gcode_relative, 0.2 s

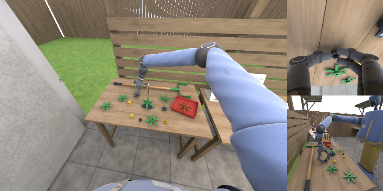R 853 98 23, -17 29 -94, -98 -13 14, 13, tips 0 -20 158, 15 16 160, -15 15 160. Base. Head 1 43. Camera 142 -1 686, 73 2 -69, 2 -100 0

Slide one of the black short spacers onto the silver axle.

G91 G1 X-4.3 Y-3.9 Z32.6 A0.0 B0.1 C-2.5 S0.0
